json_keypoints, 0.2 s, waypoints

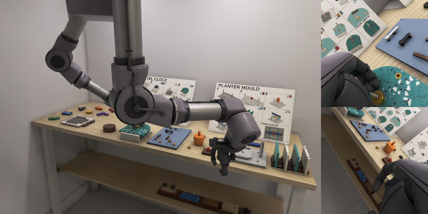R 358 -156 85, -1 2 -100, 30 95 2, 20, tips 15 22 108, 23 71 110, 5 43 74, -11 40 66, -27 38 59. L 221 402 58, 0 -1 -100, -87 -49 1, 34, tips 15 -22 124, 23 -71 125, 5 -72 125, -11 -40 66, -27 -38 59. Base. Camera -83 -730 511, 34 89 -28, 94 -35 2
{"right": {"points": [359.5, -158.3, 204.6, 352.3, -175.1, 84.3, 364.3, -136.6, 85.0], "thumb": [15.2, 21.8, 108.2], "index": [23.1, 71.1, 109.7], "middle": [5.0, 43.2, 73.9], "ring": [-11.3, 40.2, 66.1], "little": [-27.1, 38.0, 59.2]}, "left": {"points": [221.3, 403.5, 177.6, 197.3, 389.1, 57.8, 244.6, 415.7, 57.5], "thumb": [14.9, -22.1, 124.5], "index": [22.7, -71.3, 125.3], "middle": [5.0, -71.6, 125.2], "ring": [-11.3, -40.2, 66.1], "little": [-27.0, -37.5, 59.3]}, "base": [0.0, 0.0, 0.000]}

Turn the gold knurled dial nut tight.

{"right": {"points": [359.3, -158.8, 204.5, 352.1, -175.6, 84.2, 364.2, -137.1, 84.9], "thumb": [15.1, 21.6, 108.0], "index": [23.3, 71.0, 109.6], "middle": [5.0, 43.6, 73.4], "ring": [-11.3, 40.2, 66.2], "little": [-27.3, 37.7, 58.8]}, "left": {"points": [222.5, 402.7, 177.3, 205.9, 380.8, 57.4, 238.7, 424.2, 57.2], "thumb": [14.8, -22.1, 124.5], "index": [22.8, -71.4, 125.4], "middle": [5.0, -71.7, 125.4], "ring": [-11.4, -40.3, 66.4], "little": [-27.0, -37.5, 58.6]}, "base": [0.0, 0.2, 0.000]}
